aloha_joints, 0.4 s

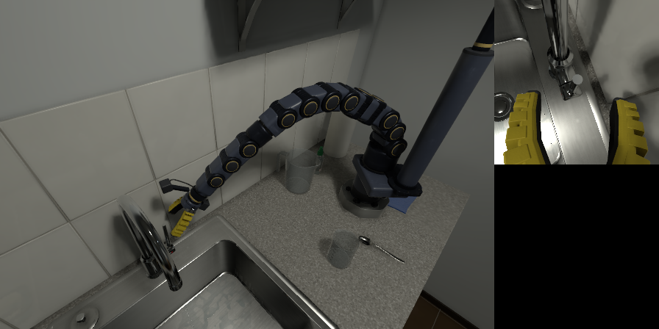R joints -17 21 -4 16 8 3 -5, 618 241 162, 64 26 -72, 37 -93 0, 57. Camera 403 641 683, 4 -78 -63, -100 -5 0
[-0.294, 0.370, -0.064, 0.277, 0.137, 0.052, -0.079, 0.65]

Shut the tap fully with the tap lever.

[-0.347, 0.278, -0.046, 0.352, 0.187, 0.067, -0.131, 1.00]
